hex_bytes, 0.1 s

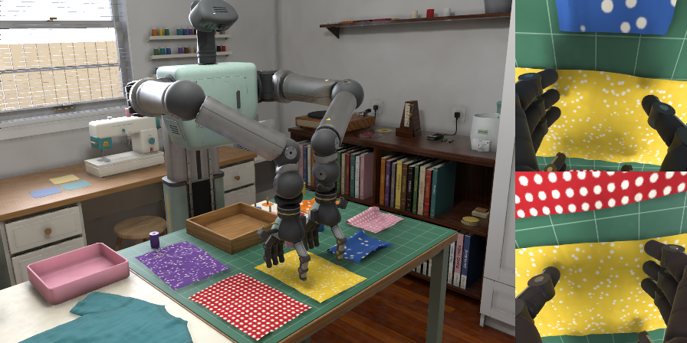R 62 583 1132, -2 100 1, -63 -2 78, 89, tips 0 -54 145, 23 53 147, 0 52 147, -23 52 147. L 170 578 1220, -1 100 1, 64 1 -77, 89, tips 0 54 145, 23 -52 147, 0 -52 147, -23 -53 147. Base. Camera 624, -1 27 96, 100 4 0

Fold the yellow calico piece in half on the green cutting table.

8037FF83B8008008004A08008008008008008008008008008008008007FC7FF8477FA8017F74AB800800800800800800800800800800800800800800800
